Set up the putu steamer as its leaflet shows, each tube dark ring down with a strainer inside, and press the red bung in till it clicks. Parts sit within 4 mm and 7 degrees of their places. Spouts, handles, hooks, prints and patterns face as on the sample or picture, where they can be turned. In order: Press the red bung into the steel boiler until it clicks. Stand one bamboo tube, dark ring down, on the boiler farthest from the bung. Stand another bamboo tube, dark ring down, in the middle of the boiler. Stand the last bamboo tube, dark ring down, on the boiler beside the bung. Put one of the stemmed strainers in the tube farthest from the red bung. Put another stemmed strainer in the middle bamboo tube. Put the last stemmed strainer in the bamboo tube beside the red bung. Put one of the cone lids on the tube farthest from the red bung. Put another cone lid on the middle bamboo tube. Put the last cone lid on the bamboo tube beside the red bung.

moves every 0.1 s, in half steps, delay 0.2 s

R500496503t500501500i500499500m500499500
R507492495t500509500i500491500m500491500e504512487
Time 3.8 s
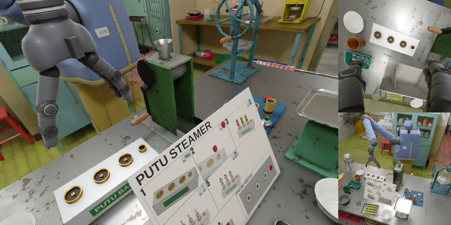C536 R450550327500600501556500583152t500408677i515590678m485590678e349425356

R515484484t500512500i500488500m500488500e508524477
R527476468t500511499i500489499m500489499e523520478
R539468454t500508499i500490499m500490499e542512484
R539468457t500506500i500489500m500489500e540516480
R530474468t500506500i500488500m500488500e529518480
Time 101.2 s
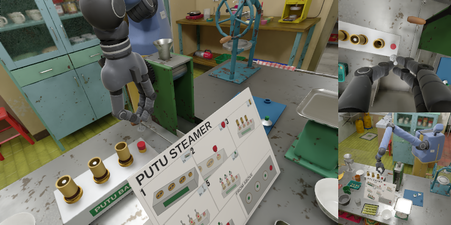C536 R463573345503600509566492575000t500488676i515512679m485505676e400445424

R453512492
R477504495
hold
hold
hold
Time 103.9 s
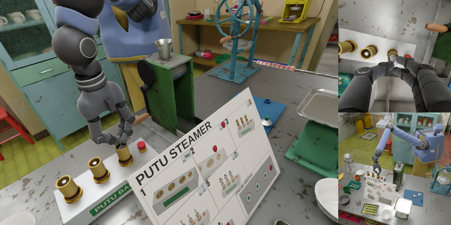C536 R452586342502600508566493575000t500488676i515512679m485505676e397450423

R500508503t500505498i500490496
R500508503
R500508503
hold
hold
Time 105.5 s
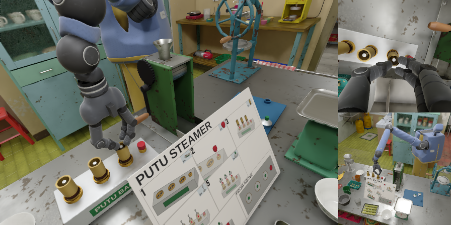C536 R452589342502600508566493575011t500482676i515517678m485514677e396451422

R519468509i500503500
R543460518
R571456527
R595454536500496500500
R609454538500492500500
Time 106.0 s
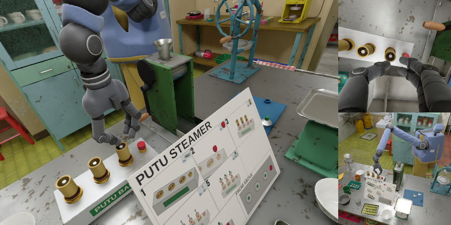C536 R456583344502600508566493575020t500478676i515521678m485520678e397449423

R614454539500488500500
R614456539501484499500
R614456542501480499500
R615458543501478499500e566492479
R614458542501476499500
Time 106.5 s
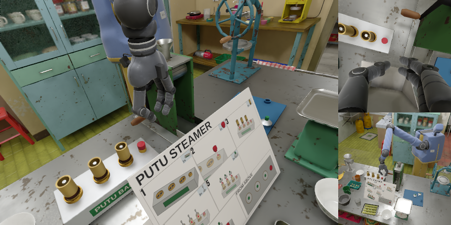C536 R487571354501600508558493581020t500478676i515521678m485520678e410445419

R615458540500474497500
R615460540500474497500
R614460542499472499500
R614462542499472499500
R616466542501472499500e598480497
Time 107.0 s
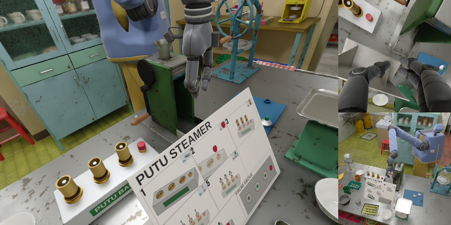C536 R518561365499600507538494592020t500478676i515521678m485520678e430440417

R616474542501472499500e602480501
R618484543500472497500e603486503
R618494543500472497500
R616510542500472497500
R612526540500474497500
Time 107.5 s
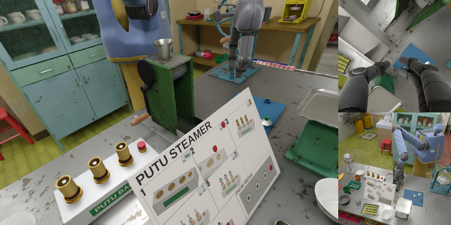C536 R546555375497600507515494599020t500478676i515521678m485521678e452434418

R605546537500476497500
R595568533500478497500
R578586528498478496500
R560600523498480496500
R545610516500484497500
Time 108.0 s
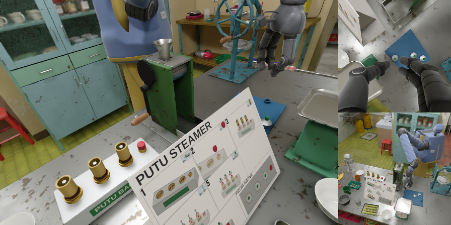C536 R578567387495600506490494599020t500478676i515521678m485520678e485438419

R530616511500490497500
R519616506498494496500
R507604504
R501580501
R497554500500500497500
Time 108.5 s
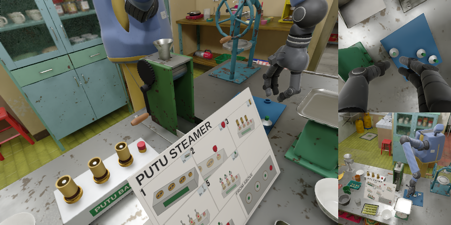C536 R588598390495600505478494597020t500478676i515521678m485521678e500453414

R496530502
hold
hold
R499496501
hold
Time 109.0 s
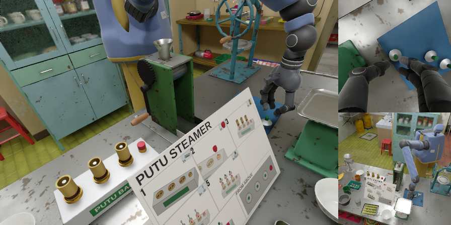C536 R588609390496600505478494597020t500478676i515521678m485521678e502458412

hold
hold
R496496502
hold
hold
hold
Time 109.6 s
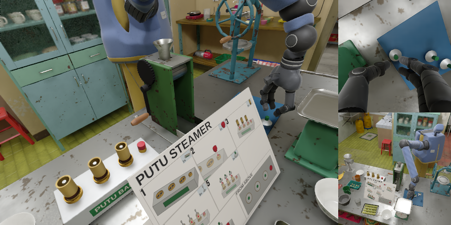C536 R588609390496600505478494597020t500478676i515521678m485521678e501458412

R496508504
R493522507
R493532507
R496532504t500504500i500495500m500496500
R496526504
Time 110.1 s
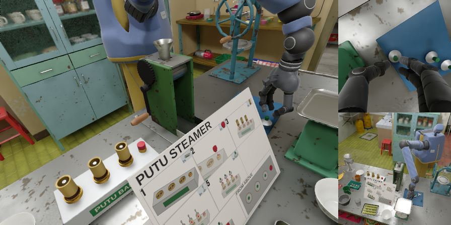C536 R587613391496600505478494597020t500478676i515521678m485521678e502460411

R499518504t500505500i500494500m500496500
R499508504t500505500i500494500m500496500
Rt500504500i500494500m500496500
Rt500499500i500499499m500496500
R499496501t500499500i500500499m500495500
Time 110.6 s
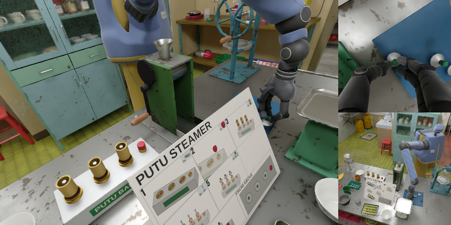C536 R587619391496600505478494597009t500484677i515515679m485515678e503463411

Rm500495500
Rm500495500
Rt500502500i500498500m500500499
Rt500504499i500496499m500499499
R497494503t500507497i500494497m500498498
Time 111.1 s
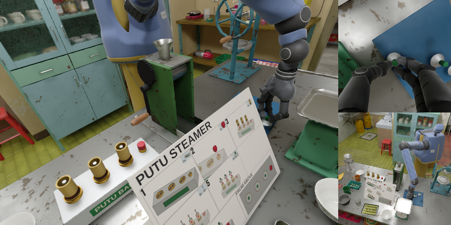C536 R587619391496600505478494597007t500483677i515515678m485509678e503463411

R499482501t500507497i500493497m500496499
R499464501t500507497
R497438503t500506498i500492498
R496414504
R492390500i500492497
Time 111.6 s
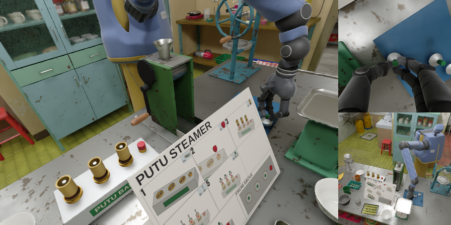C536 R587615391496600505478494597002t500485676i515515678m485506676e502461411

R487374499501502501500
R476368500501508501500
R464370497500514503500
R449376494500518503500
R434386489500520503500
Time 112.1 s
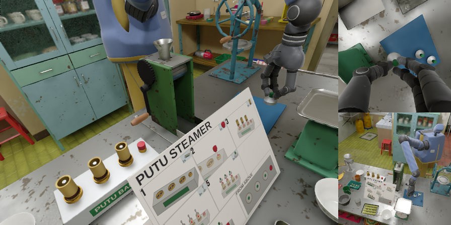C536 R583584390497600505482494598002t500486676i515515678m485505676e487443416

R414412487500520503500e412480498
R400438484500520503500e403498487
R392462482501520501500e400506487
R389484482500522503500e417484508
R385496481500522503500e432460530
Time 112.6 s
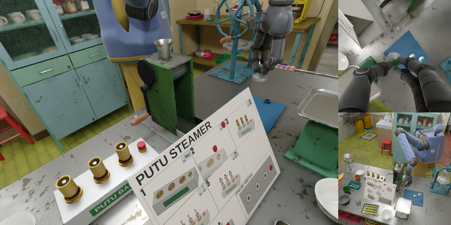C536 R563561386498600506499494600002t500486676i515515678m485505676e460438416

R382496478500524503500e429466527
R379496476499526501500e414494514
R376500470499526501500e408510505
R375502467501526501500e413512507
R375502464501528501500e418510512
